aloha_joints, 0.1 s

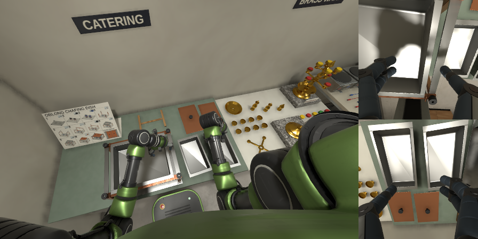R joints 4 -9 116 -41 -100 -105, 399 -316 240, -1 0 -100, -1 100 0, 83, tips 0 -51 146, 12 49 147, -12 49 147. L joints -23 -5 112 37 -88 118, 396 8 239, 0 -2 -100, 0 -100 2, 84, tips 0 52 145, 12 -50 147, -12 -50 147. Torso joints 835. Base. Camera 99 -22 1026, 51 -13 -85, -25 -97 0
[-0.407, -0.094, 1.954, 0.650, -1.530, 2.066, 0.67, 0.000, 0.052, 0.145, 0.012, -0.050, 0.147, -0.012, -0.050, 0.147, 0.066, -0.151, 2.019, -0.715, -1.754, -1.830, 0.66, 0.000, -0.051, 0.146, 0.012, 0.049, 0.147, -0.012, 0.049, 0.147, 0.835, 0.000, 0.000, 0.000]

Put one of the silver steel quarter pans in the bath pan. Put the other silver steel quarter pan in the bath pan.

[-0.403, -0.096, 1.957, 0.652, -1.531, 2.063, 0.67, 0.000, 0.052, 0.145, 0.012, -0.050, 0.146, -0.012, -0.050, 0.146, 0.062, -0.152, 2.021, -0.717, -1.757, -1.828, 0.67, 0.000, -0.051, 0.146, 0.012, 0.049, 0.147, -0.012, 0.050, 0.147, 0.835, 0.001, -0.045, 0.002]
